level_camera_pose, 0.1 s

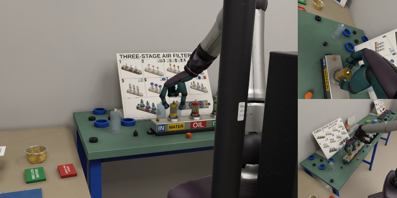R 97 308 1187, 0 100 0, -94 0 35, 37, tips 15 21 125, 24 72 125, 6 73 126, -10 40 66, -21 40 59. Base. Camera 409, 0 23 97, 100 -2 0
R524577547500600500406500535037t500500500i500500500m500500500r500500500l500500500 B500500500

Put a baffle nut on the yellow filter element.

R524569547500600501406500535037l500500499
